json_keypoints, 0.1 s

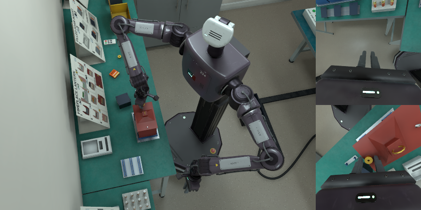R 343 -184 159, 0 0 -100, 84 55 0, 34. L 450 359 156, 37 13 -92, -42 -86 -29, 13. Base. Camera 780 498 1748, -28 -35 -89, -80 60 2
{"right": {"points": [342.1, -183.8, 279.3, 320.0, -198.8, 159.2, 365.1, -169.1, 159.3]}, "left": {"points": [405.8, 343.3, 266.1, 443.4, 345.0, 150.9, 457.2, 373.5, 160.7]}, "base": [0.0, 0.0, 0.000]}

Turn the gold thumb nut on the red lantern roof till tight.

{"right": {"points": [342.8, -184.0, 279.1, 337.2, -192.1, 159.1, 349.0, -176.0, 159.1]}, "left": {"points": [406.1, 343.5, 266.0, 443.7, 345.2, 150.8, 457.5, 373.8, 160.5]}, "base": [-0.1, -0.1, 0.000]}
